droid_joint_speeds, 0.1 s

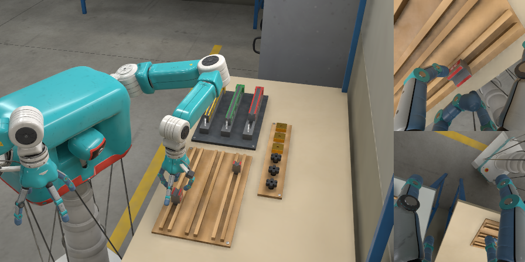R joints 115 81 -76 109 123 -105 -34, 375 -294 1144, 0 -1 -100, 0 100 -1, 126, tips 0 -73 123, 72 0 123, 0 72 123, -72 0 123. L joints 100 49 -85 110 -78 79 16, 406 116 940, 0 0 -100, 44 -90 0, 72, tips 0 102 102, 29 0 123, 0 17 79, -30 0 124. Torso joints 385. Base. Camera 1140 -657 1871, -53 63 -56, 77 64 0

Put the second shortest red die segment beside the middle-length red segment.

[0.00, 0.00, 0.00, 0.00, 0.00, 0.00, 0.00, 0.00, 0.000, 0.000, 0.000, 0.000, 0.000, 0.000, 0.000, 0.000, 0.000, 0.000, 0.000, 0.000, 0.00, 0.00, 0.00, 0.00, 0.00, 0.00, 0.00, 0.43, 0.000, 0.000, 0.000, 0.000, 0.000, 0.000, 0.000, 0.000, 0.000, 0.000, 0.000, 0.000, 0.000, 0.000, 0.000, 0.00]
